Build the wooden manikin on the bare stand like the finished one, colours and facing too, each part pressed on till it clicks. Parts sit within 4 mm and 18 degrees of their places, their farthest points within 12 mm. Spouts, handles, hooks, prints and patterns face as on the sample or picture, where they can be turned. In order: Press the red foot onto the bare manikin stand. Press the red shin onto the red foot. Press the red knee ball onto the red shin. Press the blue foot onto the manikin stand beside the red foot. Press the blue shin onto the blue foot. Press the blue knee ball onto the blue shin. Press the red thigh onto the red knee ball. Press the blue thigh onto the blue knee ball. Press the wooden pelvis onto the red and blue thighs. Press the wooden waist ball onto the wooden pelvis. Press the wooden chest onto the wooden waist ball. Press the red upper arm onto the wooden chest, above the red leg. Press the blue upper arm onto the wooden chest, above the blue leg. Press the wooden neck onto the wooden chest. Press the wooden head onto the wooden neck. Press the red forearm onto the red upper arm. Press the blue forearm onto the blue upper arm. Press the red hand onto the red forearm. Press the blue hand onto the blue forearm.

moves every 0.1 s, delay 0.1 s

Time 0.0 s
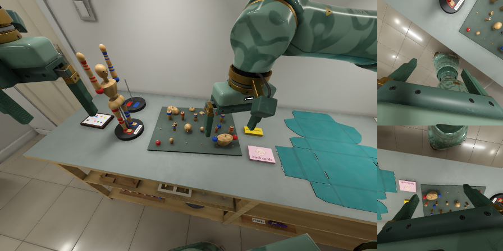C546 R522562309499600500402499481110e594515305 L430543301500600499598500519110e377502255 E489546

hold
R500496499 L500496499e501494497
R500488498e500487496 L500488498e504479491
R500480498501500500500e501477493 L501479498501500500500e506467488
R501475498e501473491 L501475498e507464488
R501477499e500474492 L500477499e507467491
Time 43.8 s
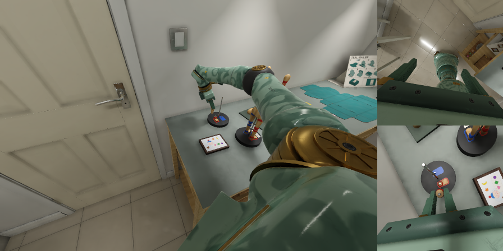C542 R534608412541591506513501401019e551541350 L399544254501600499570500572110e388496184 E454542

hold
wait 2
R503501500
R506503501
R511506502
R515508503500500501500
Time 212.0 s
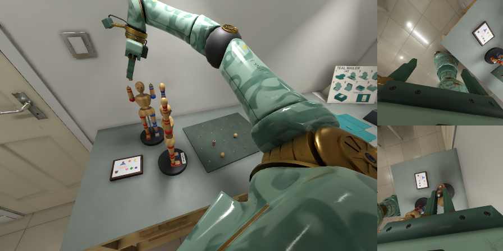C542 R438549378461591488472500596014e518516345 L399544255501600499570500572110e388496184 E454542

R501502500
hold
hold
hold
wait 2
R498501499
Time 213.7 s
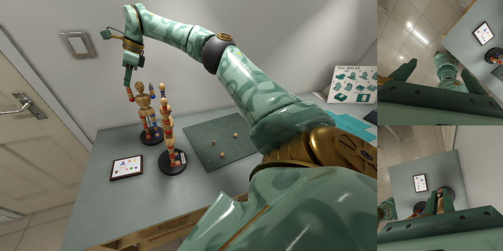C542 R434556377459591489472500596014e516521346 L399544255501600499570500572110e388496184 E454542

R500511501
R500511501
hold
hold
R500506500
R500502500
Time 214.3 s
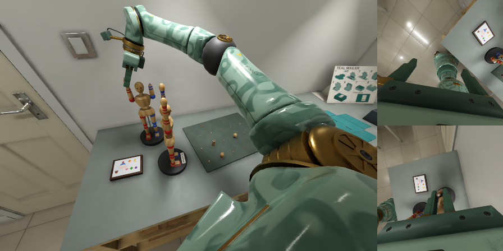C542 R433556377459590489472499596014e516521347 L399544255501600499570500572110e388496185 E454542

R500501500
R500501499
hold
hold
R500501499500499499510
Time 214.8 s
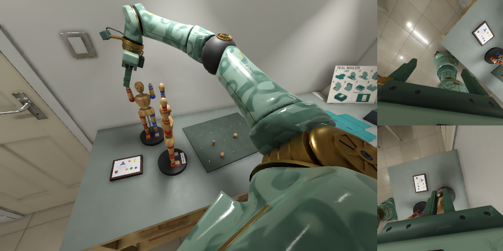C542 R433556377460591489472500596014e516521346 L399544255501600499570500572110e388496184 E454542

hold
hold
hold
R501498500
R501492500
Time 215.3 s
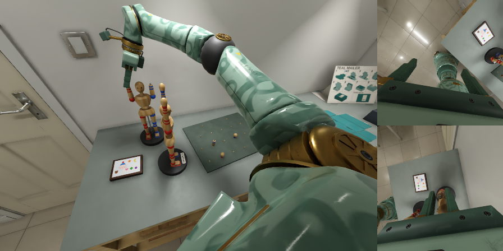C542 R433557376461591488472500596024e515521346 L399544255501600499570500572110e388496184 E454542

R502484499
R508474498500498500500
R517470497500495500500
R532487495500489500500
R545510493500484500500
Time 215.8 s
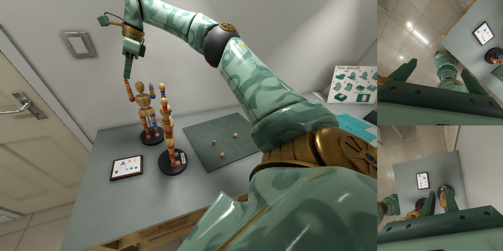C542 R437547376461591487469500595024e517516345 L399544255501600499570500572110e388496184 E454542

R551525493500482500500
R551530492499481500500
R549532491499481500500
R549533491499482500500
R549532492500482499500
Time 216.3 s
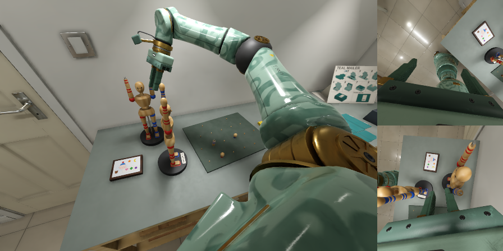C542 R463560372467591475439499579024e541522350 L399544255501600499570500572110e388496184 E454542

R551533492500482499500
R550532491499482500500
R549533491499482500500
R548535492500482499500
R547535493500482499500
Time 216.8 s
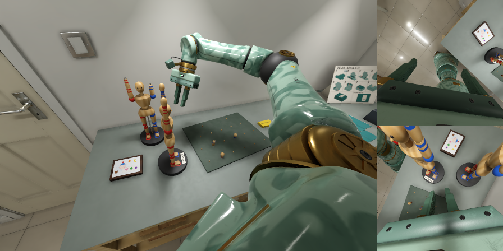C542 R489576367477591466417499556024e561530348 L399544255501600499570500572110e388496184 E454542

R546537493500482500500
R545538493500482500500
R543539493500482499500
R541540493500482499500
R540541494500482500500
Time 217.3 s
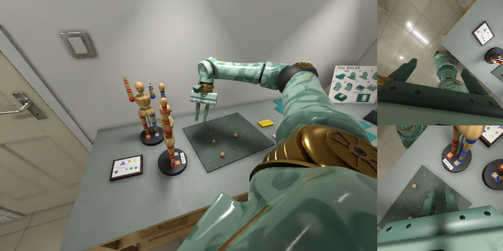C542 R512596364489591461403500526024e574536343 L399544255501600499570500572110e388496184 E454542

R539541494500483500500
R533537495500486500500
R525532496500489500500
R515523498500493500500
R508514499
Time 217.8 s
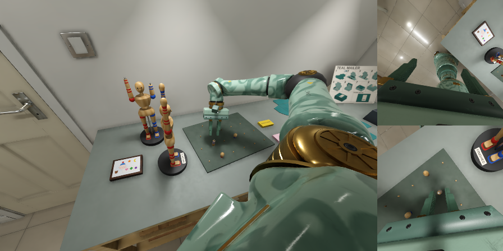C542 R529615361500591459400500500024e581541339 L399544255501600499570500572110e388496184 E454542

R503506499501499500500
hold
R500500500
hold
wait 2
R500503500
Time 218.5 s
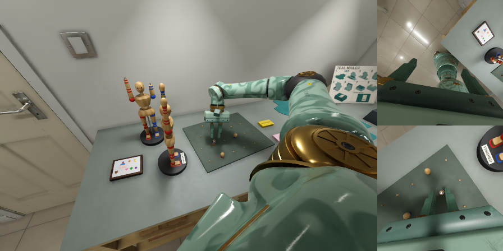C542 R530618361500591460400500499024e581541339 L399544255501600499570500572110e388496184 E454542

R500508500
R500515500
R499520500
R500521500
R500520500e490502506
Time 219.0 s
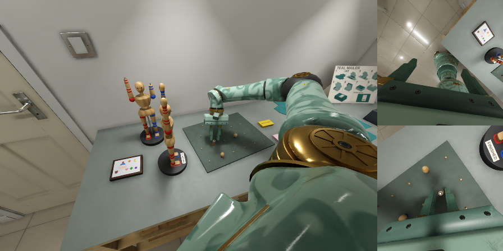C542 R530624361500591459400500499024e579542340 L399544255501600499570500572110e388496184 E454542

R500515500500500500500
R500509501
R501505500
hold
hold
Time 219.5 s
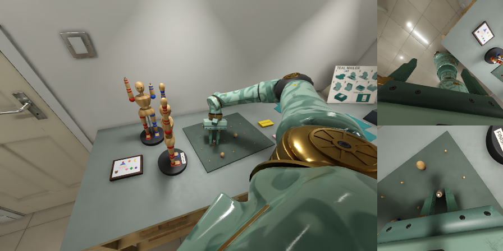C542 R530631361501591459400500498024e576543342 L399544255501600499570500572110e388496184 E454542

hold
R500499500500500500476
hold
hold
hold
R500496499
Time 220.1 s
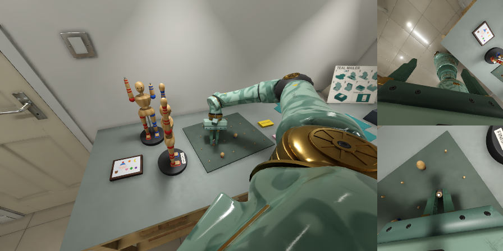C542 R530631361500591459400500498014e576543342 L399544255501600499570500572110e388496184 E454542

R500490499
R495479501500502500500
R486467504500506500500
R476459507500510500500
R468457510500513500500
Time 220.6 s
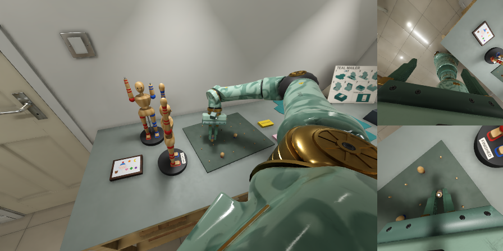C542 R526621362498591460400500504014e577542341 L399544255501600499570500572110e388496184 E454542

R463456512499515500500
R460456513499517500500
R460457512500517500500
R461458512500517500500
R461457512500517500500
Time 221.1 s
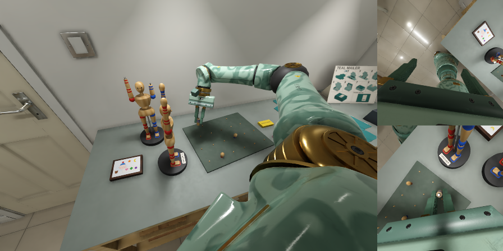C542 R506598369487591462405500533014e570537345 L399544255501600499570500572110e388496184 E454542

R461457513500517500500e475483508
R461457513500516500500
R461456513500516500500
R461458512500517500500
R461457513501517500500
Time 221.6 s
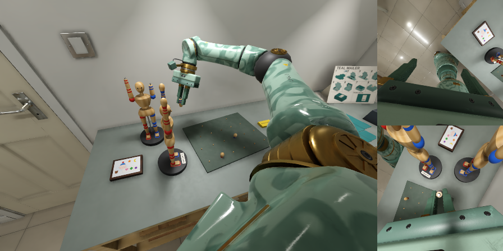C542 R488578376477591466418501557014e556529349 L399544255500600499570501572110e388496184 E454542

R462458512501516500500
R462458512501516500500
R463461511500516501500
R467467511500514501500
R475477509501511500500
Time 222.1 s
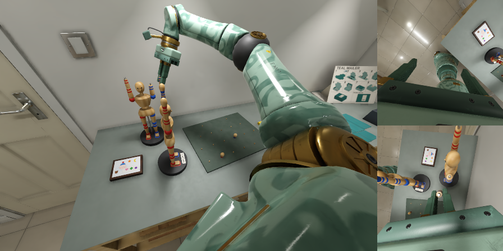C542 R466555383467591475441501580014e538520349 L399544255500600499570501572110e388496184 E454542

R483489506501508500500
R491497503
hold
hold
hold
hold
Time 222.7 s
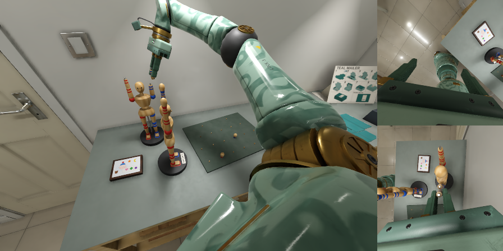C542 R459551385465591479448500586014e529517348 L399544255501600499570500572110e388496184 E454542

hold
R498501498
R495503496
R492506494
R492508493501501500500
R495508496
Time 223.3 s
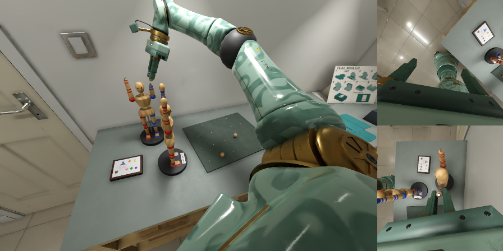C542 R457553384465591479448500586014e528518348 L399544255501600499570500572110e388496184 E454542

R498507498
R500507499
R500508500
R500508500
R499509499
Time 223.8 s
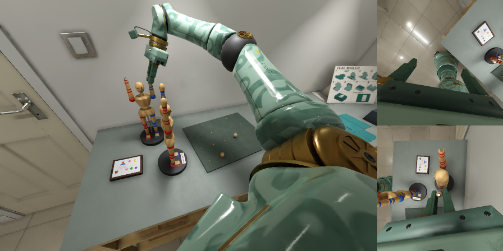C542 R455556383464591480449499586014e529520349 L399544255501600499570500572110e388496184 E454542

R498511499
R498512499
hold
R497512500
hold
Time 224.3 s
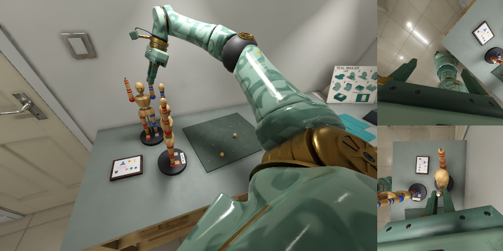C542 R455557383464591480449498586014e530521349 L399544255500600499570500572110e387497185 E454542

hold
R499506500
R500501500
hold
R501501499
hold
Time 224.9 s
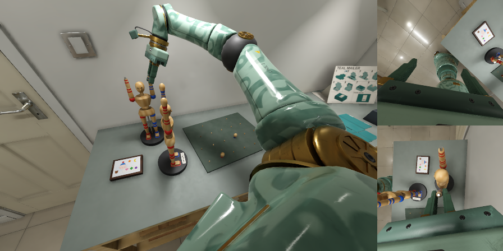C542 R456556383465591480449499586014e530520349 L399544255501600499570500572110e388496184 E454542

hold
R500500499500499500512
hold
hold
hold
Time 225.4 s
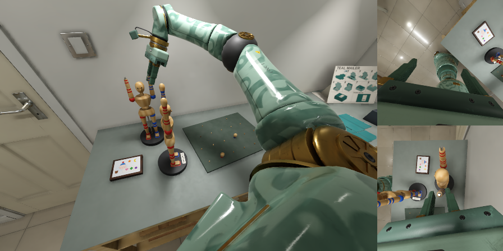C542 R456557383464591480449499586026e530520349 L399544255501600499570500572110e388496184 E454542

hold
R500493500
R502486501
R510481504500499500500
R520483509500497500500
R533499513500495500500
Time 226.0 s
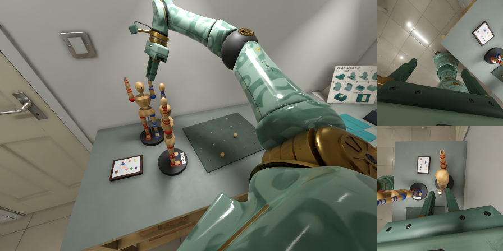C542 R457552384465591479448499585026e530518348 L399544255501600499570500572110e388496184 E454542

R542518513500494500500
R546530506499493500500
R546533496499492500500
R543535486500492499500
R541535480500493499500
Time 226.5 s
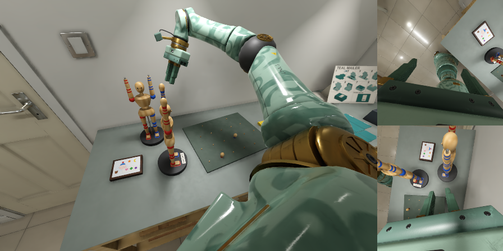C542 R475559388467591476440499580026e545522349 L399544255501600499570500572110e388496184 E454542

R538535476500493500500
R537535473499493500500
R536535472499493500500
R536535472500493500500
R536535471500493499500
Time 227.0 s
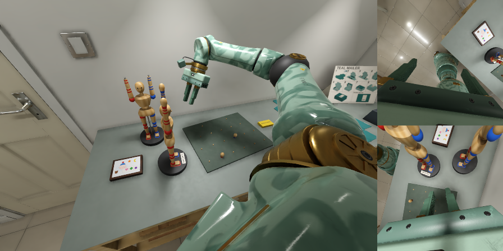C542 R498579375471591471429499571026e570533345 L399544255501600499570500572110e388496184 E454542

R535535471499493499500
R535535472499493500500
R535535472499493500500
R535534472500493500500
R535534472500493500500e525508477
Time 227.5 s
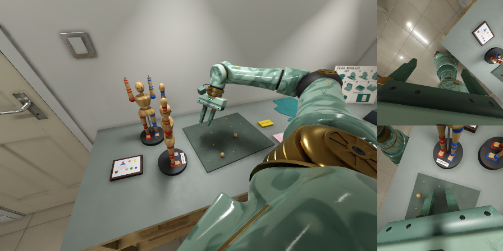C542 R516597360475591468421500561026e587539334 L399544255501600499570500572110e388496184 E454542

R535535471500494500500e523508476
R533535473499494500500e520506478
R529531477499495500500e515503482
R522526482500496499500e510502488
R514520488500497499500e506502493
